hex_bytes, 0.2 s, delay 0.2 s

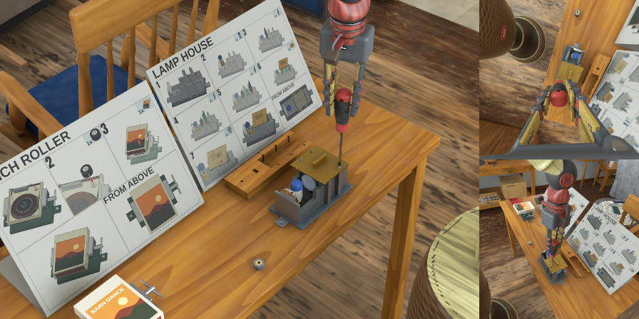R 167 944 1213, 0 100 1, -92 0 38, 31. Base. Camera 1206, -3 67 75, 100 4 0

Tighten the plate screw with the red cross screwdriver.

7F98258037FE809D9DD5A800800800
